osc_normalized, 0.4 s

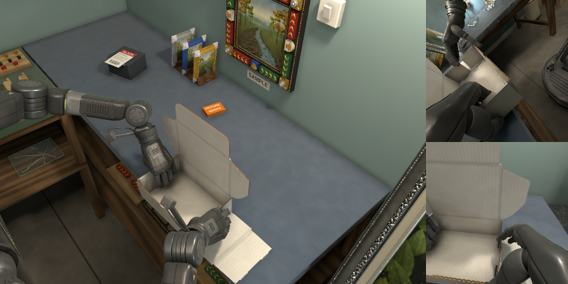R 466 -111 69, 10 57 -82, 99 -11 4, 96, tips 15 -12 123, 18 95 126, 7 109 125, -13 107 121, -28 104 102. L 470 118 21, 1 6 -100, 10 99 6, 4, tips 15 -40 122, 20 -59 124, 5 -58 123, -12 -59 120, -27 -61 109. Base. Camera 131 -577 928, 45 55 -70, 78 -63 0

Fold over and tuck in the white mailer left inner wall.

[0.000, 0.000, 0.000, 0.000, 0.000, 0.000, -1.00, 0.000, 0.000, 0.000, 0.014, -0.003, 0.003, -0.011, -0.012, 0.005, 0.000, 0.000, 0.000, 0.000, 0.000, 0.000, 0.002, 0.001, -0.011, -0.062, 0.010, -0.008, 1.00, -0.002, -0.011, -0.004, 0.003, 0.010, -0.001, -0.001, 0.014, -0.004, 0.000, 0.014, -0.006, -0.001, 0.014, 0.000, 0.000, 0.000, 0.000]
